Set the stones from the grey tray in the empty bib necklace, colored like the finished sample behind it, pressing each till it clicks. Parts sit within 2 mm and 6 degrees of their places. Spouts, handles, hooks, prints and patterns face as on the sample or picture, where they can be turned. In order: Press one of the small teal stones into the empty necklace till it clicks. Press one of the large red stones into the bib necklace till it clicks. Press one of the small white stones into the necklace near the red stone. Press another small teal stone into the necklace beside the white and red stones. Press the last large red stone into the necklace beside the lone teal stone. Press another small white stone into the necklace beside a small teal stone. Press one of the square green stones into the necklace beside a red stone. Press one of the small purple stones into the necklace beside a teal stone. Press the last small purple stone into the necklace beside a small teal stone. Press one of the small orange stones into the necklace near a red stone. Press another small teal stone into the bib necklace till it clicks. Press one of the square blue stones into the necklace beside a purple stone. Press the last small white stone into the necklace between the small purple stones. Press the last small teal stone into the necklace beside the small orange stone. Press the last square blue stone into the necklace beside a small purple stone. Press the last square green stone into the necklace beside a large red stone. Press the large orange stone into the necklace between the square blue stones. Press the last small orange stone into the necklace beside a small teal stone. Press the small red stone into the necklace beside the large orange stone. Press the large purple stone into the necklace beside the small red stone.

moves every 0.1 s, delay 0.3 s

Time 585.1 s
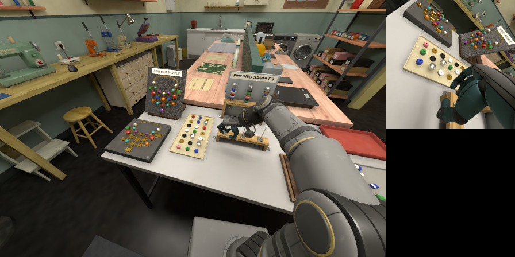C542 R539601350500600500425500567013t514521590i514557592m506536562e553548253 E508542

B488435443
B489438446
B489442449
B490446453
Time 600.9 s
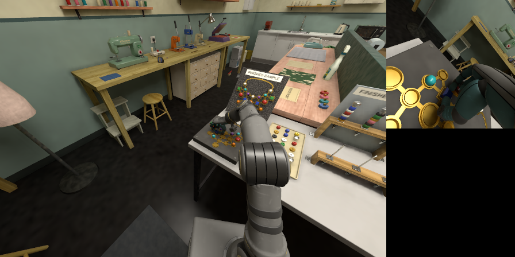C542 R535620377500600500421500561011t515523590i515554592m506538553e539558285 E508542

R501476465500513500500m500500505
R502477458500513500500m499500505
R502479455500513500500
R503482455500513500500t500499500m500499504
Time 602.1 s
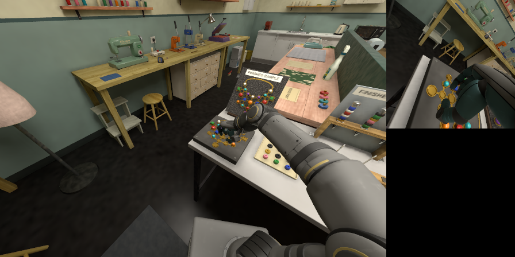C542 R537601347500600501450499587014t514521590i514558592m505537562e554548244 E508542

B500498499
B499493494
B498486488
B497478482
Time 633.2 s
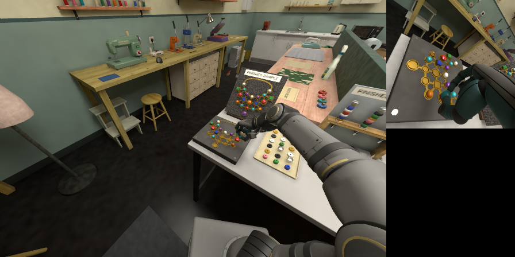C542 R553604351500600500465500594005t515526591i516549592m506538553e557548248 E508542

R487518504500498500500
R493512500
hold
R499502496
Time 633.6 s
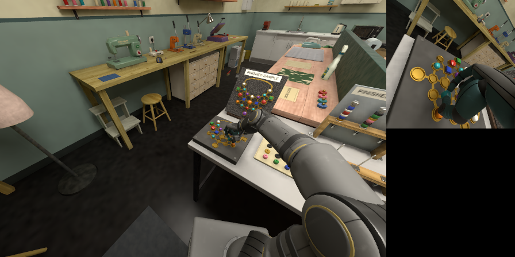C542 R545614357500600500462500593005t515526591i516549592m506538553e550548256 E508542

R499500496
hold
hold
R499504496t503515493i502486491m500500501
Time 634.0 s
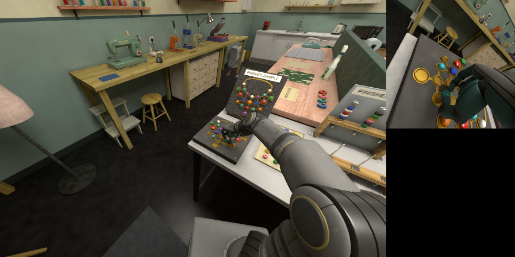C542 R543616358500600500461500592005t515526591i516549592m506538553e549548257 E508542

R499509496500500501500t504522487i504480485
R500510496
R500508496t503524485i505480485
R500507496i505480485m500500499
R499508496t502524484
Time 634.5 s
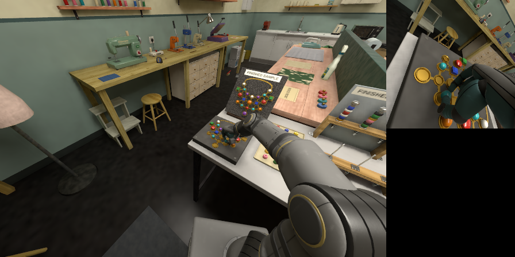C542 R543619358500600500461500592005t517526592i515548592m506538553e548548258 E508542

R499510496
R499514496
R500514496
R499513497t501523487i505479485
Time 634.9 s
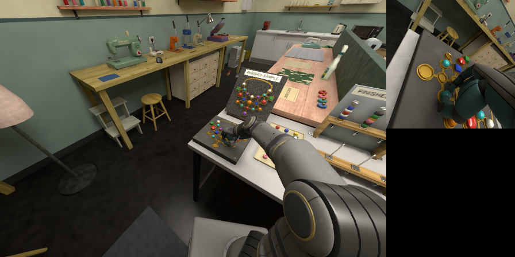C542 R543621358499600500461499592005t517526592i515548592m506538553e547548259 E508542

R499513497499500499500
hold
hold
R500501500500500500500t500512495i502488494
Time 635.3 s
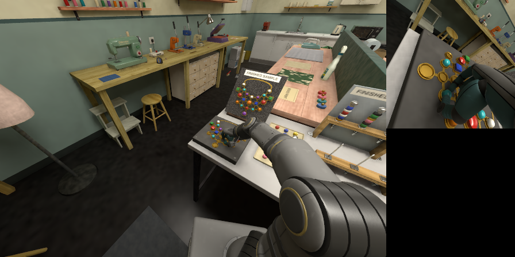C542 R544622359499600501461499592005t517526590i515549591m506538552e546548261 E508542

Rt500500501i500499500
Rt499500500i499500500
hold
hold
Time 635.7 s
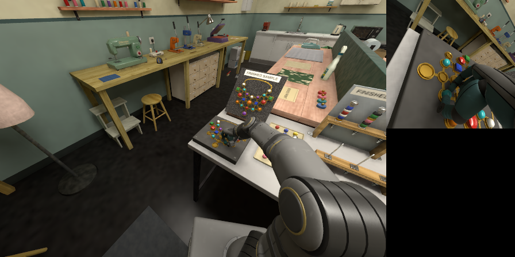C542 R544621359499600500462499592005t518525590i518549592m506538552e546548260 E508542

R498501497
R497500496t498494501i498508500m500500501
R497498496t497493501i498511500m500499504
R498496496t496492501i498508500m500498506
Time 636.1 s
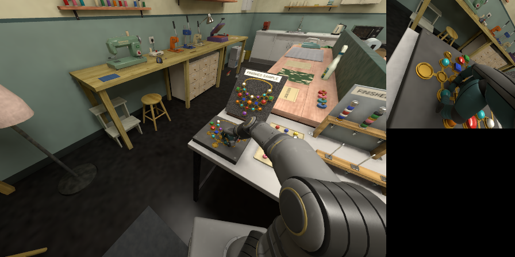C542 R544621359499600501461499592006t518524590i516549591m506538552e546548260 E508542

R500493496t498499500i500503500m500499506
R500490496499500499500t499503499m500500505
R500483494499498499500i500499500m500501504
R500475491499497499500
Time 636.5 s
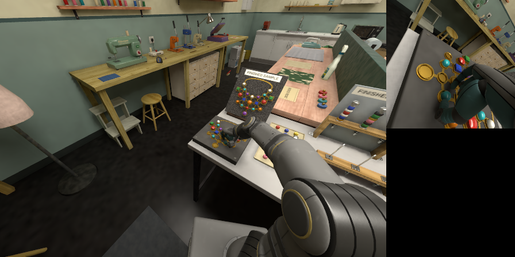C542 R543621358499600501461499592018t514517591i514558591m506536557e547548258 E508542

R502468486500496500500
R504465482500496500500
R504468481500496500500
R503475484500497500500
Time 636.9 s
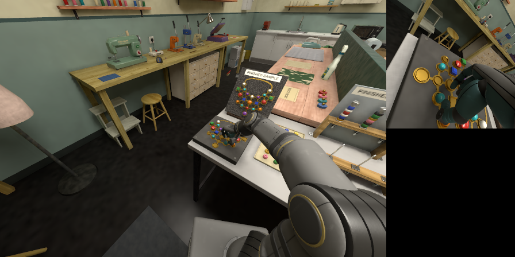C542 R544614357500600500459500591014t514520590i514558591m506537562e551548255 E508542

R501486490499498500500
R500495494
hold
hold
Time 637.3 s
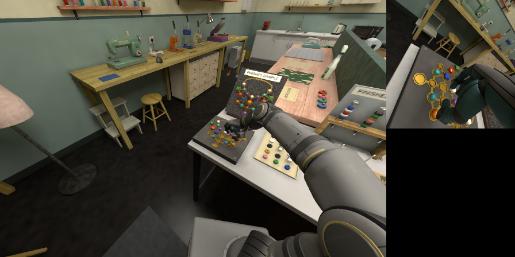C542 R545602352500600501455500589014t514520590i514558591m506537562e556548249 E508542

hold
B499496497
B498489491
R501500496 B497481484
B496474477
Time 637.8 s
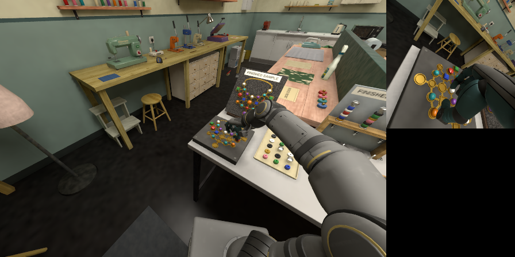C542 R545602352501600500454501589014t514520590i514558591m506537562e556548249 E508542

B495467471
B493461466
B492454460
B491448455
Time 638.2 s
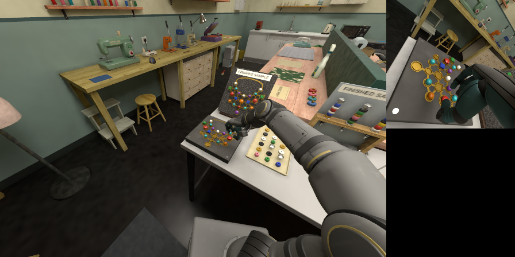C542 R545602352501600500454501589014t514520590i514558591m506537562e558548248 E508542

B490443451
B488439447
B487436443
B487433441
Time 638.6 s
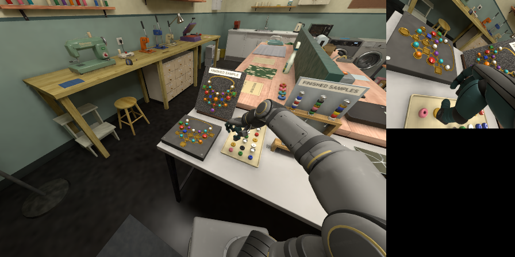C543 R545602352501600500454501589014t514520590i514558591m506537562e560548247 E508542

B487431440
B486429438
B486429438
B486430438
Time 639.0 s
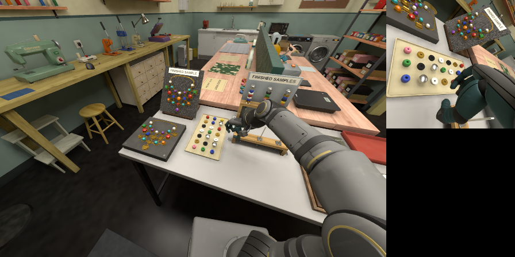C542 R545602352501600500454501589014t514520590i514558591m506537562e560548247 E508542

B486431439
B487433441
B488436444
B488440447
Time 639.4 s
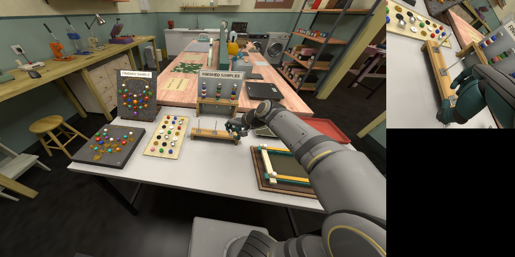C543 R545602352500600500454501589014t514520590i514558591m506537562e560548247 E508542

B489444451
B491449456
B492454461
B493461466
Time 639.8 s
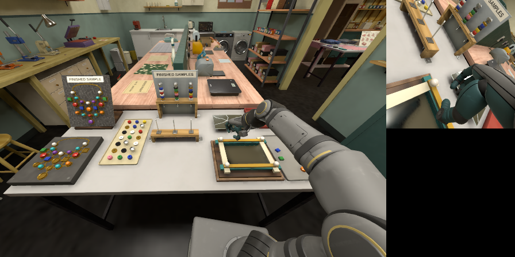C542 R545602352500600500454501589014t514520590i514558591m506537562e559548247 E508542

B495468471
B496475478
B497482485
B498490491
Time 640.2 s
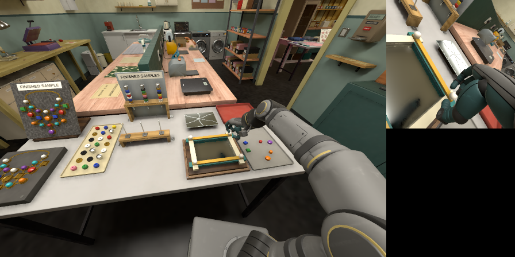C542 R545602352500600500454500589014t514520590i514558591m506537562e557548248 E508542

hold
hold
hold
hold
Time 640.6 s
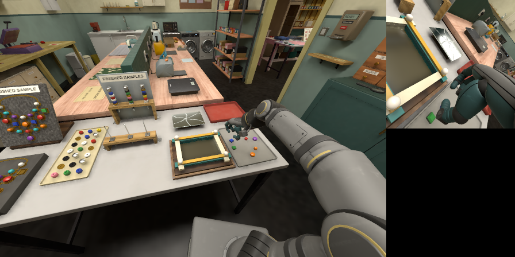C542 R545602352500600500454500589014t514520590i514558591m506537562e556548249 E508542

R502507502500499500500
R505515508500497501500
R509523516500496501500
R513527522501495500500
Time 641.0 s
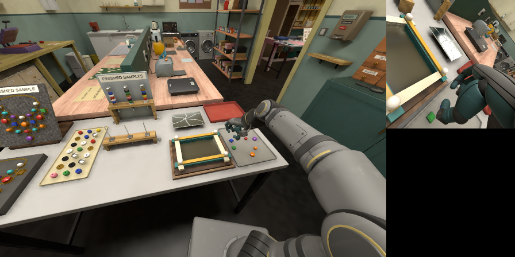C542 R545602352500600500454501589014t514520590i514558591m506537562e555548250 E508542

R515531526501495499500
R515533527501495499500
R512532521501494500500
R509527514501494501500
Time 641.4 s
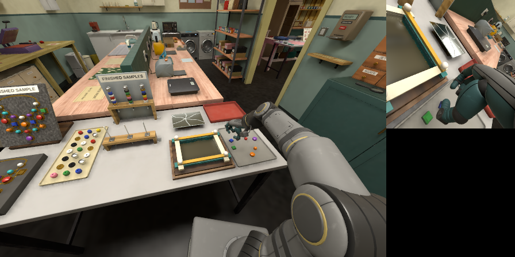C542 R550612361500600499448501586014t514520590i514558591m506537562e543549264 E508542

R505519506501495501500
R502512502501497500500
R500506500500498500500
hold
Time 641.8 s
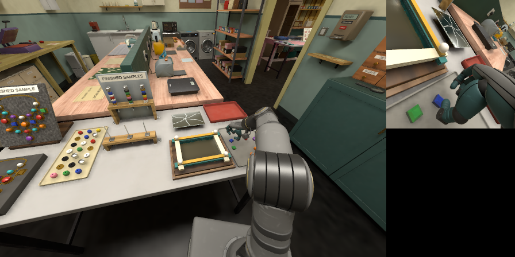C542 R554621367500600500443500582014t514520590i514558591m506537562e538554277 E508542

hold
hold
hold
hold
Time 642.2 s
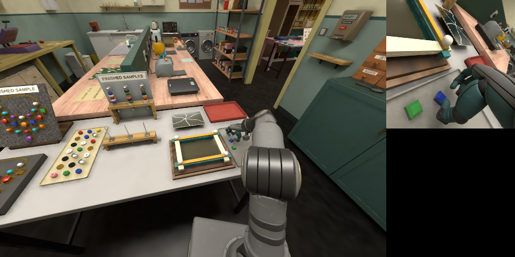C542 R554624368500600500441500581014t514520590i514558591m506537562e538555279 E508542

R500499498
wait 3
R500505497
R500510496
R500513496
R500511497t500501500i500497500
R500507498t501503500i501495500
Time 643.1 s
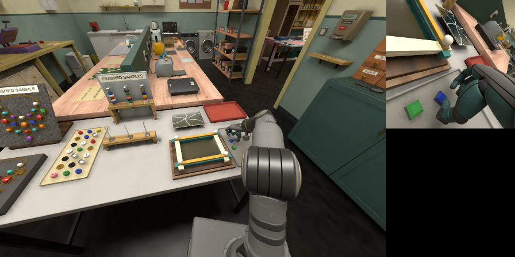C542 R554625368500600500441500581014t514520590i514558591m506537562e538555279 E508542

R500504498t501504500
Ri501495500
Rt500503500i500495500
Rt500503500i500497500
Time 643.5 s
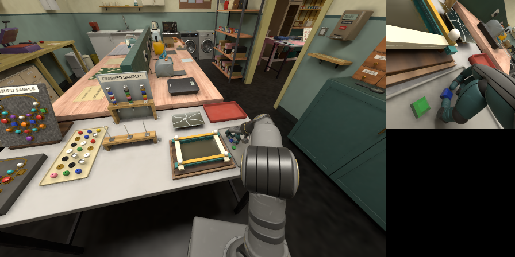C542 R554628368500600500441500581009t515523590i515553592m506537562e538555280 E508542

Rt500501499i500498498
Rt500504498i501495497m500500498
Rt501507497i502492496m500500497
R500496498501499500500
R500491497501498500500t501508497i502491496m500500497
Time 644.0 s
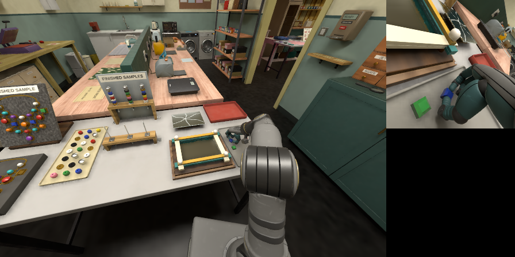C542 R554628368500600500441500581007t515524590i515551591m506537562e538555280 E508542

R500481494500497500500i501491496
R498473489500496500500t500509496m500500497
R496464478500495500500
R493459467500495500500
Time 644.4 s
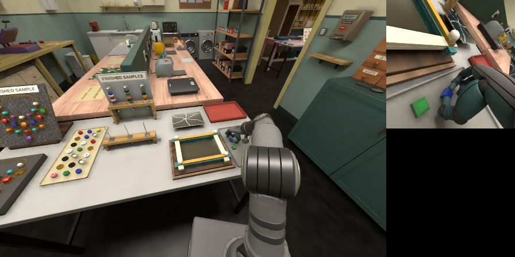C542 R554625367500600500439500579007t515525591i516551592m506537558e538554278 E508542

R492459460500495500500m500500498
R492463459500495500500
R493469464500496500500
R495475472499497500500m500501498
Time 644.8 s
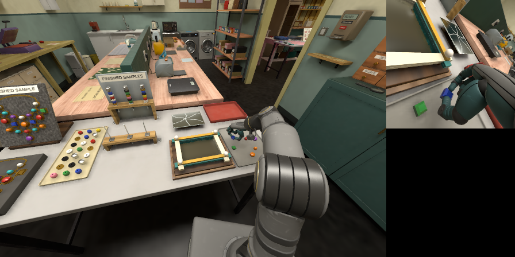C542 R552613359500600500435500576006t515525591i515551592m506537556e544549264 E508542

R497485482499498500500
hold
hold
R499501497
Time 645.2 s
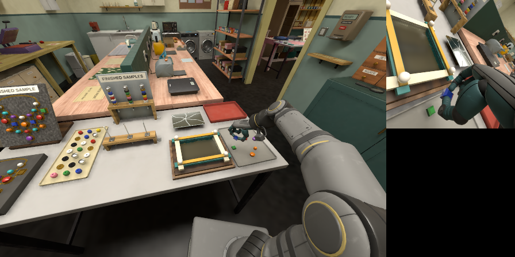C542 R550602348500600501431500572007t515525591i515551592m506537553e553548251 E508542

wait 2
R499501497
hold
R499501497
R499501497
hold
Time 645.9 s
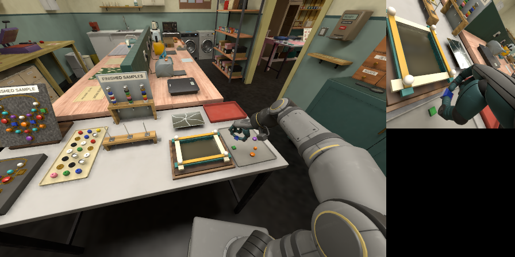C542 R550601347500600500430500572007t515525591i515551592m506538553e554548251 E508542

R499501497
hold
B500502501
B501507506
B502514513
B503523520
B503530526
B504537533
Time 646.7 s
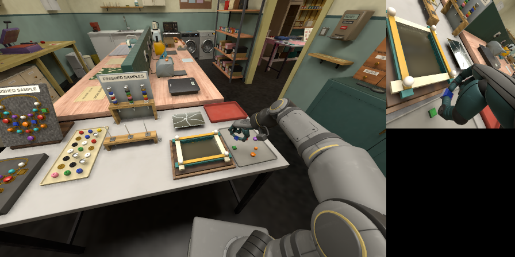C542 R550601347500600500430500572007t515525591i515551592m506538553e552548251 E508542

B504544539
B505550544
B505555549
B505560553
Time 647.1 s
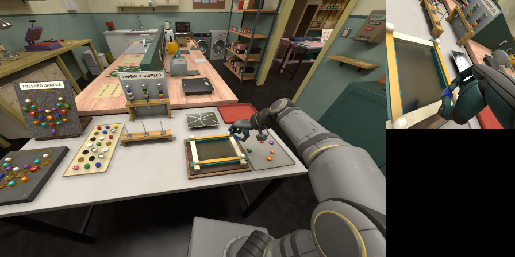C542 R550601347500600500430500572007t515525591i515551592m506538553e553548251 E508542

B505564556
B506567559
B506570561
B506571563
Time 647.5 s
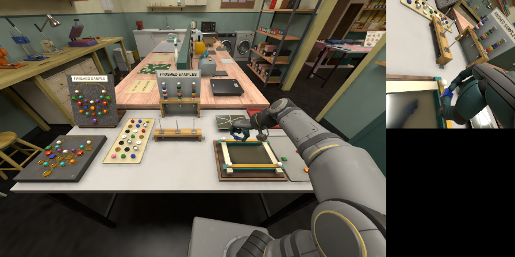C542 R550601347500600500430500572007t515525591i515551592m506538553e553548251 E508542

B505572563
B505571563
B505570562
B505568561
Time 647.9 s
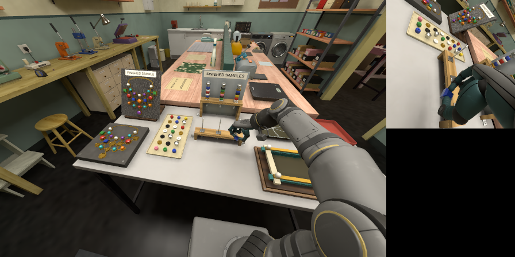C543 R550601347500600500430500572007t515525591i515551592m506538553e549548252 E508542

B506566558
B506562554
B505557550
B504552546
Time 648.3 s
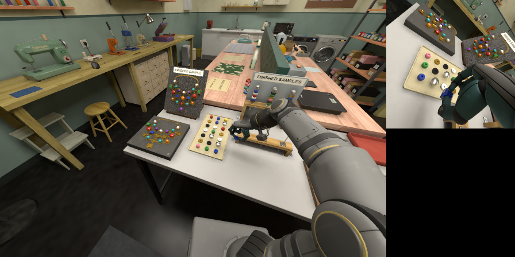C542 R550601347500600500430500572007t515525591i515551592m506538553e550548252 E508542

B504546541
B504540536
B504533529
B503526523
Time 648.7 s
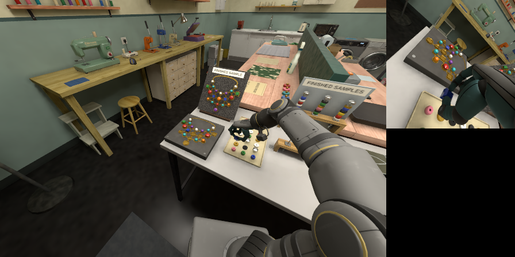C542 R550601347500600500430500572007t515525591i515551592m506538553e551548251 E508542

B502518516
B501510509
hold
hold
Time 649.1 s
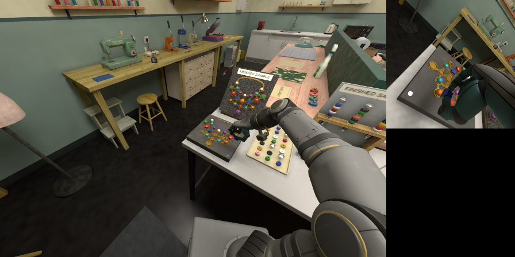C543 R550601347500600500430500572007t515525591i515551592m506538553e553548251 E508542

R499505504500499500500
R498510512500497500500
R497516522500496500500
R497519528500495500500
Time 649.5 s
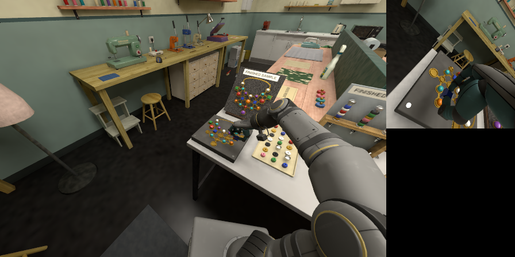C542 R550601347500600500430500572007t515525591i515551592m506538553e553548252 E508542

R497521531500495500500
R497523531501495500500t501508497i501491495
R498522525501495500500
R499520518501495500500
